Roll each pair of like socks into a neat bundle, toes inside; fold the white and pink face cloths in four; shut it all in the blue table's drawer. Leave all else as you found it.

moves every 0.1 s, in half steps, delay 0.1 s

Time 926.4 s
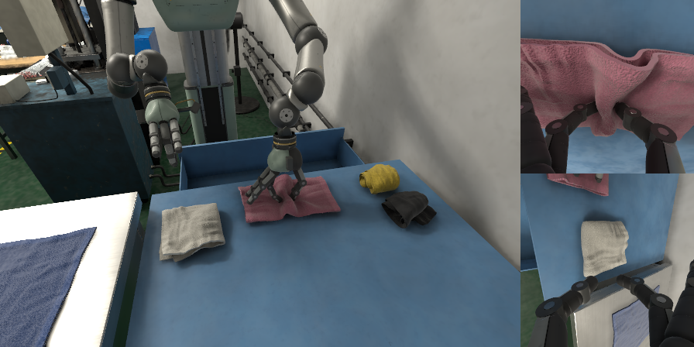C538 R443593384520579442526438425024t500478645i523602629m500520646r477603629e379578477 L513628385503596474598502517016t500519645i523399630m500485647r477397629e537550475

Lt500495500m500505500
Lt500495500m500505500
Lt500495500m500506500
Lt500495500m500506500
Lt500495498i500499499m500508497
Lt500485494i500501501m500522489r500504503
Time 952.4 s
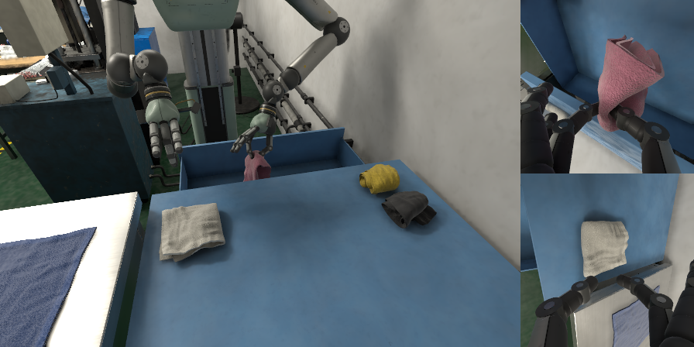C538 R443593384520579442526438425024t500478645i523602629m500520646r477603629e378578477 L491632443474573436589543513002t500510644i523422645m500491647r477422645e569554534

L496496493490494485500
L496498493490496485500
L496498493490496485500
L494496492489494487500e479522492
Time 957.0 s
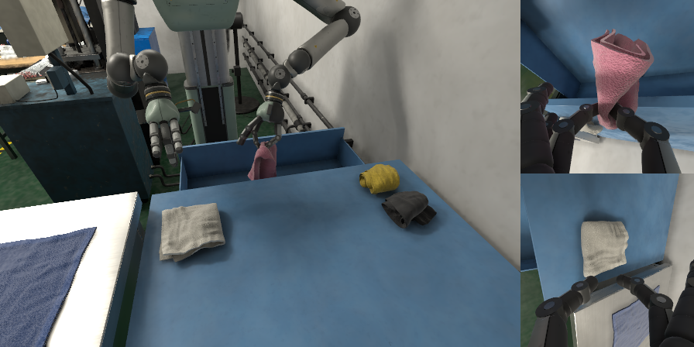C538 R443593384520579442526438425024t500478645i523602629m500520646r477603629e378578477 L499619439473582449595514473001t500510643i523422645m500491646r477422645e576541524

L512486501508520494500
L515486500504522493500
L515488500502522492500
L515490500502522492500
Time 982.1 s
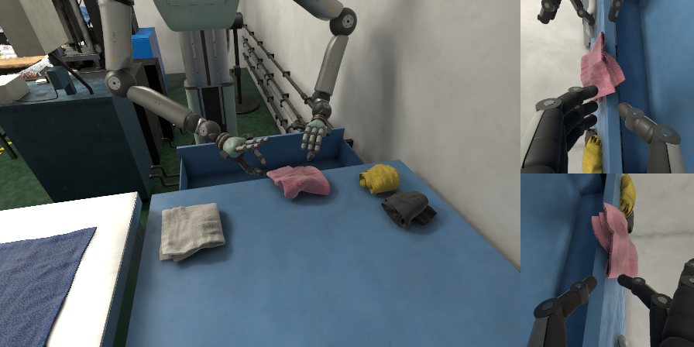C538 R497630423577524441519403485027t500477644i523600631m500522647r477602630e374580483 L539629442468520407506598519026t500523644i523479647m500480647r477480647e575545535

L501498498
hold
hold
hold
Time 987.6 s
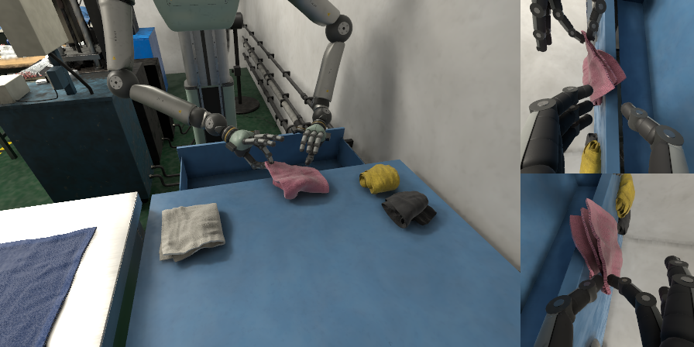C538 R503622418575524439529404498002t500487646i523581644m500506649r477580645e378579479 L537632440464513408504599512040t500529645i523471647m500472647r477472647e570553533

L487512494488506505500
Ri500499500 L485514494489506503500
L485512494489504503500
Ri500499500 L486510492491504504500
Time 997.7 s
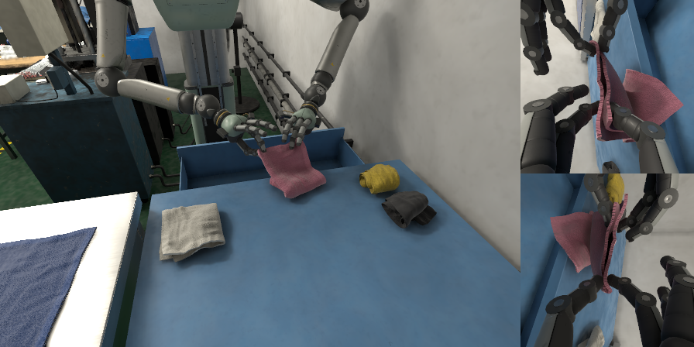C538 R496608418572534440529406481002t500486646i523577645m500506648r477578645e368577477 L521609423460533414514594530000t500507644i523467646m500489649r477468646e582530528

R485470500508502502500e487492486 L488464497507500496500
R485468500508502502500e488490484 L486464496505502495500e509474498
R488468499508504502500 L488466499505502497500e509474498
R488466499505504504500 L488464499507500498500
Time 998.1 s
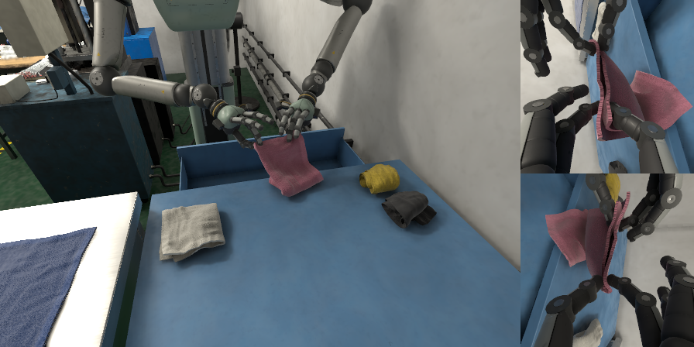C538 R494602417570539440530408476002t500486646i523577645m500506648r477578645e366575475 L518602422461538416517592535000t500507644i523467646m500489649r477468646e584525528

R487466501505502504500 L487466503507500498500
R486466505505500504500 L484464504505500497500
R484466504503502503500 L484464504505500497500
R484466504503502503500 L484466504505500497500
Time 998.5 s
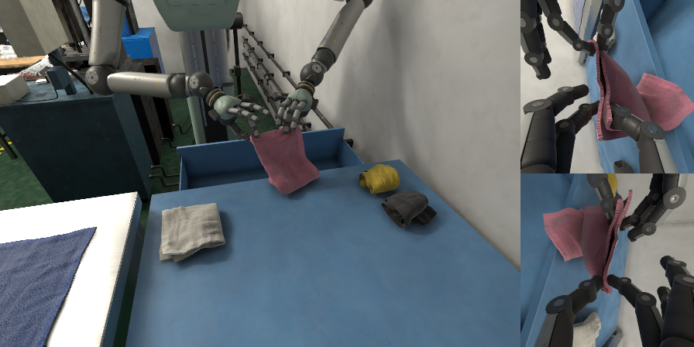C538 R491594417568543440532410472002t500486646i523577645m500506648r477578645e364574474 L516595422462543418518590539000t500506644i523467646m500489649r477468646e585521530

R486466505505500504500 L484466504505500497500
R486464505503500505500 L484466504505500497500
R486466505503502505500 L485464502505500497500
R484466504503502503500 L484464504505500497500
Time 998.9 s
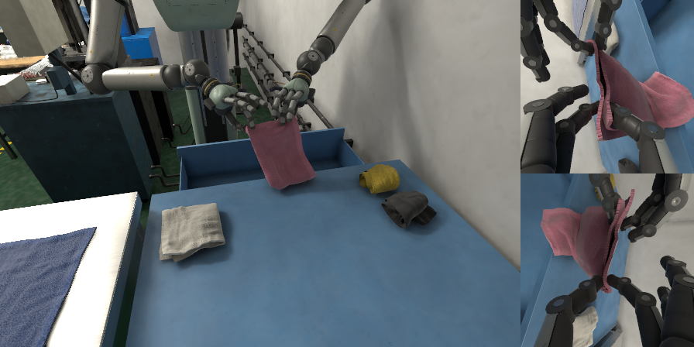C538 R488588418566546441535411469002t500486646i523577645m500506648r477578645e362573472 L513588423463546420520589542000t500506644i523467646m500489649r477468646e586517531

R486466506505502504500 L486466505504500499500
R486464505e499492489 L486466505504500499500
R486464505503500503500 L484466504505500497500
R486468505505500505500 L484466504505500497500
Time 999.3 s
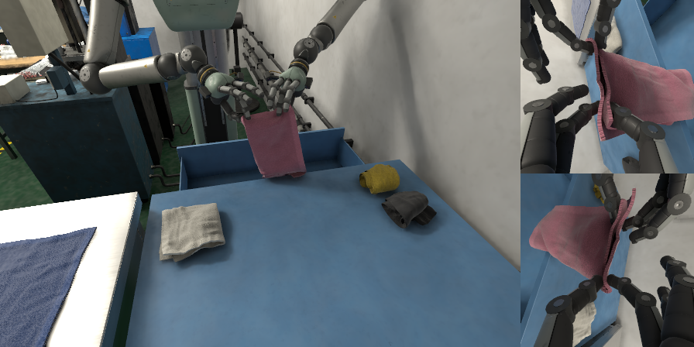C538 R486580419564550441536413466002t500486646i523577645m500506648r477578645e362571471 L510581424463550421521587545000t500506644i523467646m500489649r477468646e586515531

R486468505505502505500 L484466504505500497500
R488472505 L488472505505500497500
R493484504 L493484502
hold
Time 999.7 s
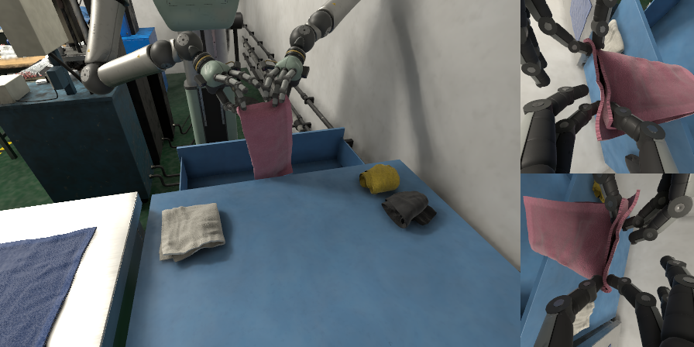C538 R483574419562553442538415464002t500486646i523577645m500506648r477578645e363572471 L508575424464553423523585548000t500506644i523467646m500489649r477468646e587513531

L498498501
hold
hold
hold
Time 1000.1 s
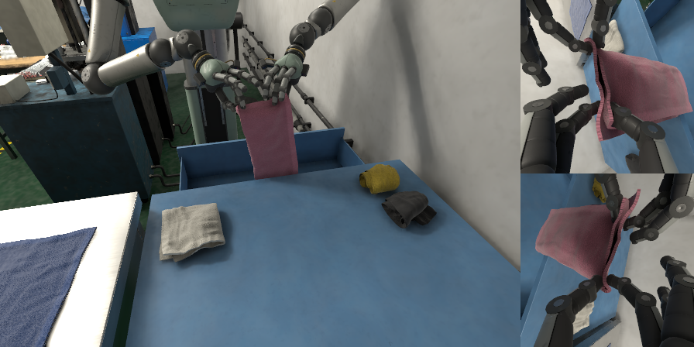C538 R483574419562553442539415464002t500486646i523577645m500506648r477578645e364572471 L508575424464553423522585548000t500506644i523467646m500489649r477468646e587513531

hold
hold
hold
hold
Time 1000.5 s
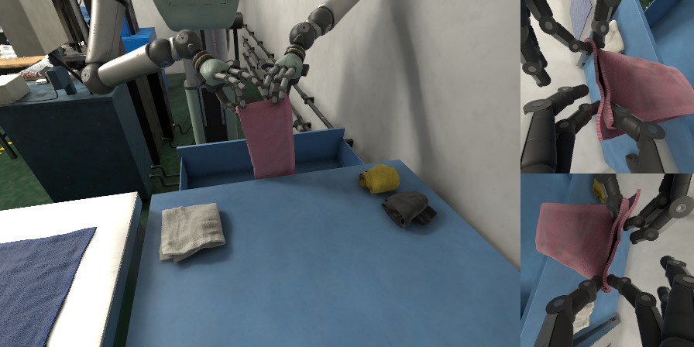C538 R483574419562553442539415464002t500486646i523577645m500506648r477578645e364572471 L508575424464553423523585548000t500506644i523467646m500489649r477468646e587513531

hold
hold
hold
hold
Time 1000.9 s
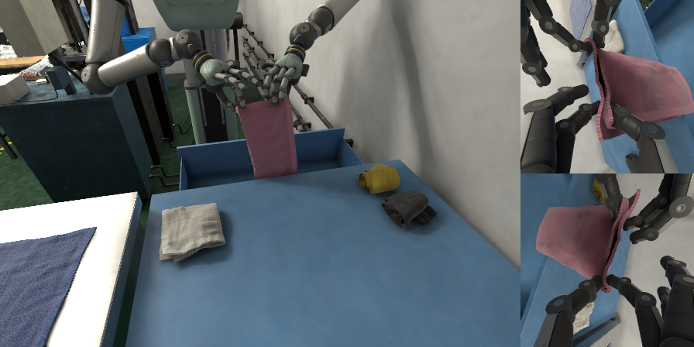C538 R483574419562553442539415464002t500486646i523577645m500506648r477578645e364572471 L508575424464553423522585548000t500506644i523467646m500489649r477468646e587513531

hold
hold
hold
hold
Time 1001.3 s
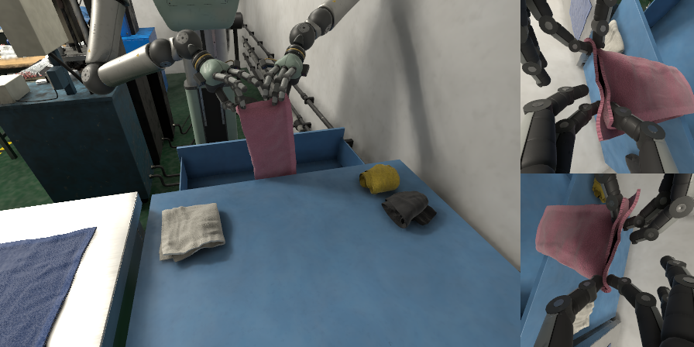C538 R483574419562553442539415464002t500486646i523577645m500506648r477578645e364572471 L508575424464553423522585548000t500506644i523467646m500489649r477468646e587513531

hold
hold
hold
hold
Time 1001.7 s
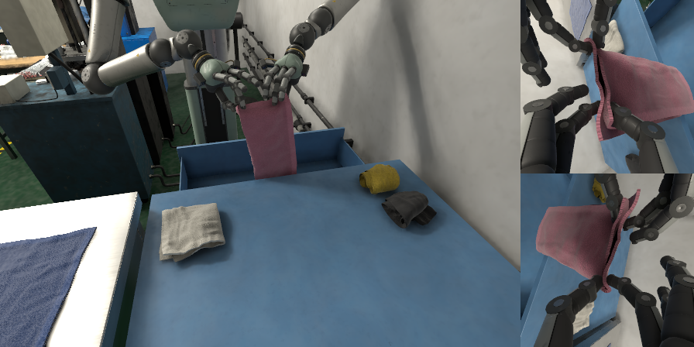C538 R483574419562553442539415464002t500486646i523577645m500506648r477578645e364572471 L508575424464553423522585548000t500506644i523467646m500489649r477468646e587513531

hold
hold
hold
hold
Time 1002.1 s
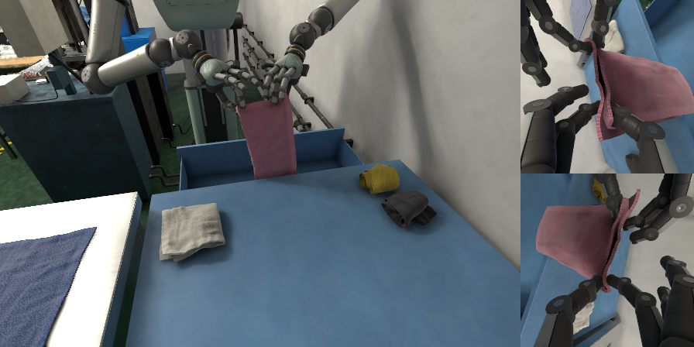C538 R483574419562553442539415464002t500486646i523577645m500506648r477578645e364572471 L508575424464553423522585548000t500506644i523467646m500489649r477468646e587513531

hold
hold
hold
hold
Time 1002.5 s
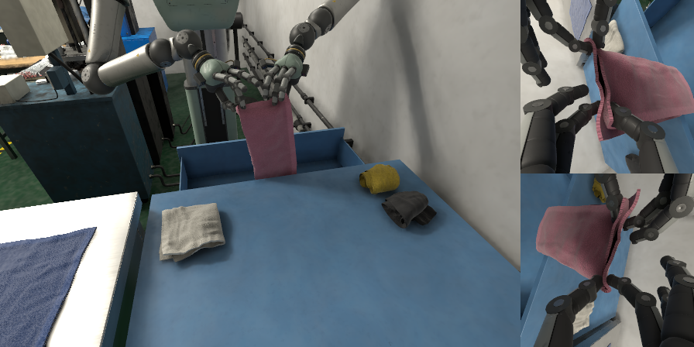C538 R483574419562553442539415464002t500486646i523577645m500506648r477578645e364572471 L508575424464553423522585548000t500506644i523467646m500489649r477468646e587513531

hold
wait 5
R499502487 L499502487
R501506473502500501500 L501506473
R503508466 L503508466
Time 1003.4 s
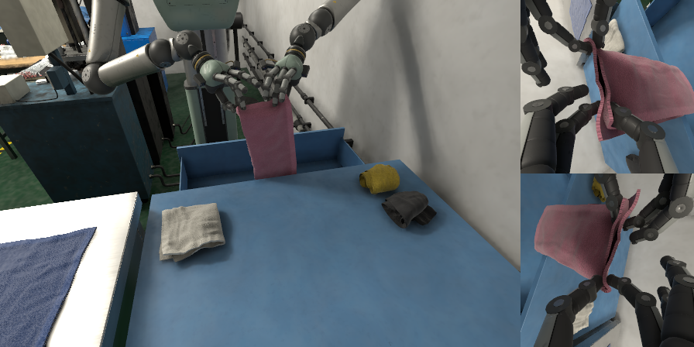C538 R484575416562553442539415463002t500486646i523577645m500506648r477578645e365573471 L508575421464553423522585548000t500506644i523467646m500489649r477468646e586514528

R505508466 L505506466501500498500
R505508468499500502500 L505506468
R502506469 L504506470502500499500
R502506469 L505506468
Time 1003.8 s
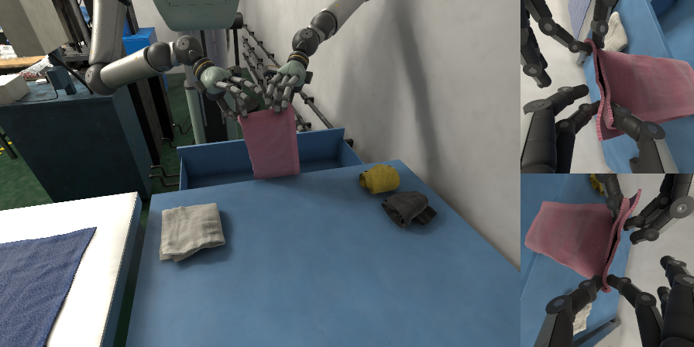C538 R485577409561554443540416463002t500486646i523577645m500506648r477578645e368572469 L510578413465554424523584549000t500506644i523467646m500489649r477468646e585516523

R502508469502500501500 L505508468e494502469
R503512468 L504512470
R504516470 L504514470502500499500
R504516472501500502500 L505516472
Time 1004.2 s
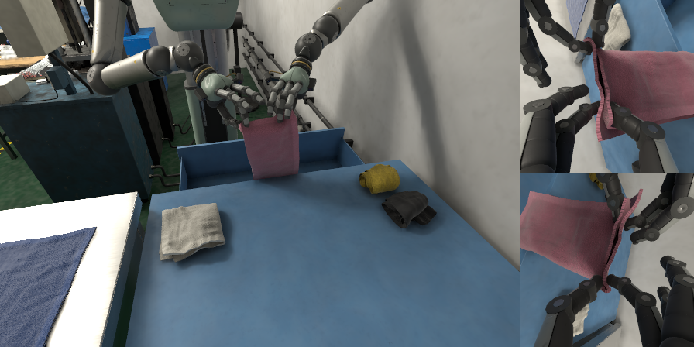C538 R487580401561555443540416462002t500486646i523577645m500506648r477578645e371571467 L511581406465555425524583550000t500506644i523467646m500489649r477468646e584517517

R503516474 L504514472
R504516472 L504516472502500499500
R502516471502500501500 L504516472
R502514471 L504516472
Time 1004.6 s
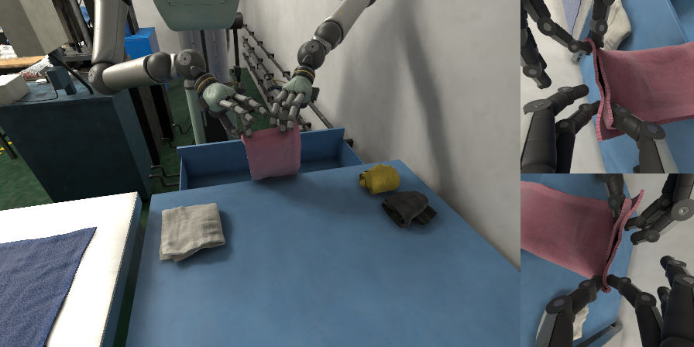C538 R488584395561557444541418461002t500486647i523577645m500506648r477578645e373571465 L513584400465557425524582551000t500506644i523467646m500489649r477468646e582519512

R504516472501500502500 L504516472502500499500
R504516472 L504514472
R504516472 L504514472
R502516471502500501500 L503516474502500499500
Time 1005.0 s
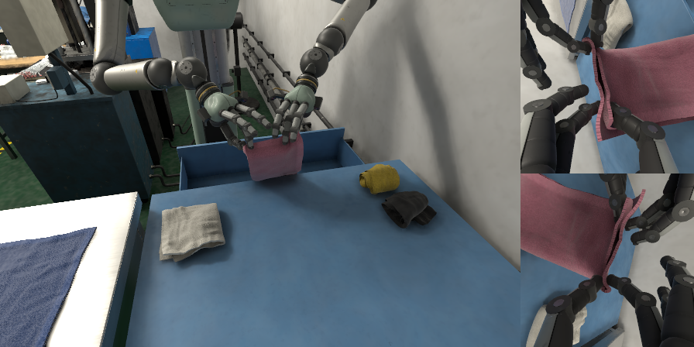C538 R489588388560558445542418461002t500486647i523577645m500506648r477578645e376569463 L514588393465558426524582552000t500506644i523467646m500489649r477468646e580521507

R502516471501500502500 L504516472
R504516472501500502500 L504516472502500499500
R504516472 L505516472
R504516472502502501500e515488481 L504514472501500498500e484504469
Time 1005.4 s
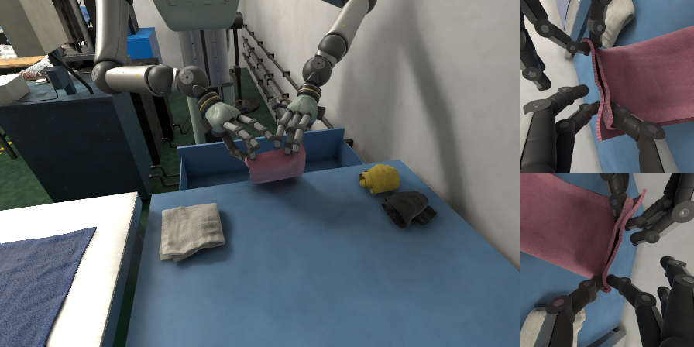C538 R490592382559559445543419459002t500486647i523577645m500506648r477578645e380568460 L515592386465559427525581554000t500506644i523467646m500489649r477468646e577523502

R503514474501502502500 L503514474503500497500
R498508483 L502508484
R497502497 L499502498
hold
